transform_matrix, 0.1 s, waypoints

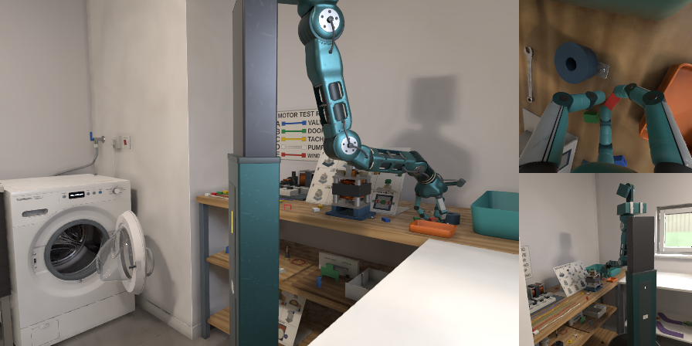R 550 69 30, 32 13 -94, -87 -34 -35, 20, tips 0 -9 147, 20 12 152, -19 11 151. Base. Camera -283 -900 296, 20 97 -10, 98 -20 0
matrix: 0.367 -0.872 0.325 0.550 -0.930 -0.345 0.125 0.069 0.003 -0.348 -0.937 0.030; gripper: 0.020; thumb: 0.000 -0.009 0.147; index: 0.020 0.012 0.152; middle: -0.019 0.011 0.151
base: 0.000 0.000 0.000

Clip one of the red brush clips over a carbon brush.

matrix: 0.375 -0.872 0.315 0.550 -0.927 -0.352 0.130 0.069 -0.002 -0.341 -0.940 0.030; gripper: 0.008; thumb: 0.000 -0.013 0.148; index: 0.009 0.005 0.147; middle: -0.008 0.005 0.146
base: 0.000 0.000 0.001
